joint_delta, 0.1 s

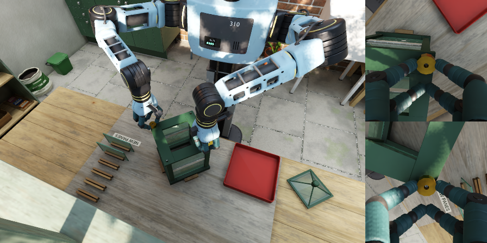R joints 104 43 -103 99 -81 85 -101, 487 -173 221, -1 0 -100, 91 -42 0, 20, tips 19 -17 131, 19 19 131, -19 6 127, -19 -6 127. L joints 115 13 -121 79 -60 72 102, 517 49 222, 0 -1 -100, 68 73 -1, 20, tips 18 18 131, 19 -18 131, -19 -7 127, -19 5 127. Torso joints 773. Camera 846 125 810, -54 -25 -80, -35 93 -5

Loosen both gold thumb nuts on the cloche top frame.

R484485517463492511081486t500513495i500482493m500492496r500508496 L533495448504546472875485t500486494i501519492m500506497r500494497
